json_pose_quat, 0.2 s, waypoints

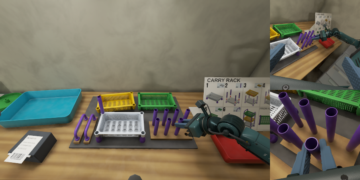R 469 -215 894, 57 47 -67, 64 -77 1, 19. L 236 273 1182, 49 -83 -25, -81 -55 22, 110. Base. Head 0 36. Camera 117 0 1352, 81 0 -59, 0 -100 0
{"right": {"position": [0.469, -0.215, 0.894], "rotation": [0.137, -0.858, -0.314, -0.382], "gripper": 0.019}, "left": {"position": [0.236, 0.273, 1.182], "rotation": [0.362, 0.730, -0.308, 0.492], "gripper": 0.110}, "base": [0.000, 0.000, 0.000], "head": [0.000, 0.631]}

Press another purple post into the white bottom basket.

{"right": {"position": [0.469, -0.216, 0.918], "rotation": [0.136, -0.858, -0.314, -0.383], "gripper": 0.010}, "head": [0.001, 0.631]}
